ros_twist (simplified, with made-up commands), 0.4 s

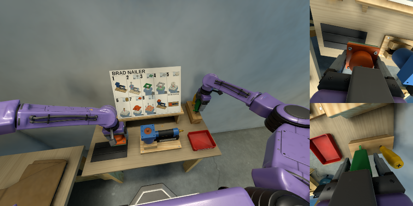R 582 -391 924, 0 0 -100, 100 -9 0, 72. L 418 155 910, 0 0 -100, 0 -100 0, 80. Base. Camera 130 -11 1470, 68 -9 -72, -14 -99 0

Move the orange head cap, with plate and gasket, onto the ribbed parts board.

right_twist: {linear: {x: 0.000, y: 0.001, z: 0.029}, angular: {x: 0.00, y: 0.00, z: 0.00}}
right_gripper: {position: 0.072}
left_twist: {linear: {x: -0.001, y: 0.087, z: -0.172}, angular: {x: 0.00, y: 0.01, z: 0.02}}
left_gripper: {position: 0.070}
cmd_vel: {linear: {x: 0.000, y: 0.000}, angular: {z: 0.000}}
